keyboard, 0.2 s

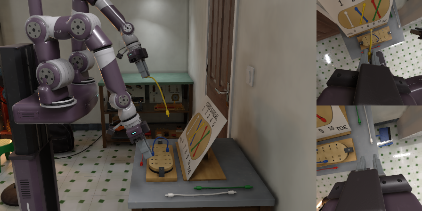R -44 458 967, 41 91 0, 0 0 -100, 24. L -63 230 1333, 37 91 -20, -48 0 -88, 12. Base. Camera 1433, 0 27 96, 100 1 0

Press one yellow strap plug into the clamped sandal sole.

R> d1 r1 w1 k3 q1 j3 z8 L> s1 i1 q1 x12
